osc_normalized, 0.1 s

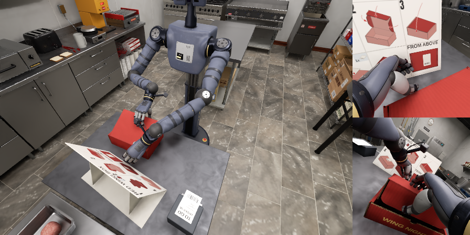R 563 -13 131, 39 17 -90, 91 8 41, 68, tips 15 5 125, 21 87 125, 4 88 125, -13 88 122, -27 90 109. L 745 5 75, 0 -56 -83, -100 0 0, 39, tips 15 -20 124, 21 -74 125, 4 -74 125, -13 -75 122, -27 -77 109. Base. Camera 1053 475 845, -62 -35 -70, -50 87 0

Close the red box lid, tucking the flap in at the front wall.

[-0.014, -0.002, -0.032, 0.000, -0.020, 0.000, -0.11, 0.003, 0.007, -0.001, 0.000, 0.000, 0.000, 0.000, 0.000, 0.000, 0.000, 0.000, 0.000, 0.000, 0.000, 0.000, 0.000, 0.000, 0.000, 0.000, 0.000, 0.000, 0.11, 0.000, 0.000, 0.000, 0.000, 0.000, 0.000, 0.000, 0.000, 0.000, 0.000, 0.000, 0.000, 0.000, 0.000, 0.000, 0.000, 0.000, 0.000]
